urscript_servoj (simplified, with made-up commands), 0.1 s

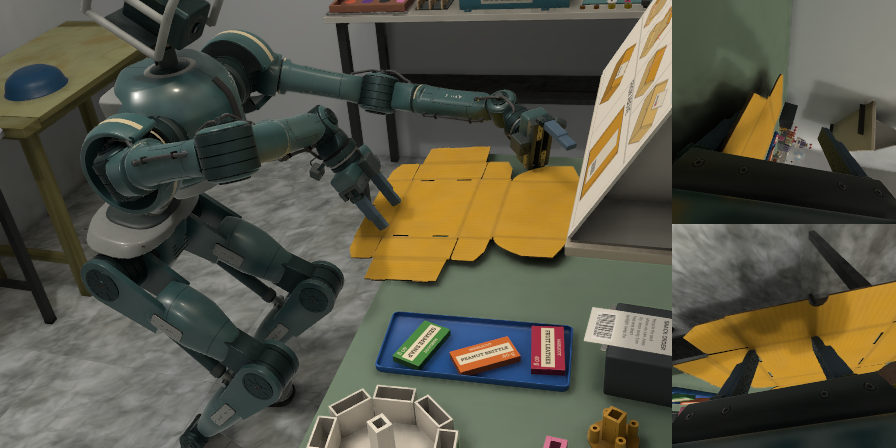R joints 111 21 -111 118 -113 73 -78, 456 -33 760, 55 2 -84, -2 100 1, 74. L joints 69 20 -56 44 -59 34 24, 761 97 801, 66 -73 -20, 13 -15 98, 100. Torso joints 157. Base. Camera 907 -1183 1529, -37 76 -53, 92 36 -14
right: servoj([1.9408, 0.3593, -1.9295, 2.0559, -1.9642, 1.2783, -1.3675])
right: rq_move(83)
left: servoj([1.2118, 0.3466, -0.9759, 0.7593, -1.0255, 0.5963, 0.4113])
left: rq_move(23)
set_torso([0.157])
set_base([0.000, 0.000, 0.0000])

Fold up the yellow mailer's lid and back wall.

right: servoj([1.9494, 0.3448, -1.9437, 1.9406, -1.9461, 1.2365, -1.4531])
left: servoj([1.2130, 0.3448, -0.9755, 0.7550, -1.0249, 0.5990, 0.4095])
set_base([0.000, 0.000, 0.0001])
